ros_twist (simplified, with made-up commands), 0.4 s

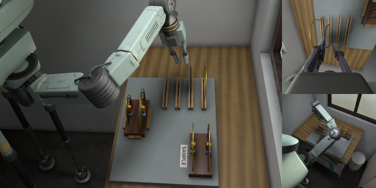R 666 352 217, 22 7 -97, -92 -32 -23, 24. Base. Camera 1046 -574 1126, -36 57 -74, 90 43 -10

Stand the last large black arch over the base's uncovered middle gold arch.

twist: {linear: {x: 0.047, y: 0.036, z: -0.081}, angular: {x: 0.00, y: 0.00, z: 0.00}}
gripper: {position: 0.024}
cmd_vel: {linear: {x: 0.000, y: 0.000}, angular: {z: 0.000}}
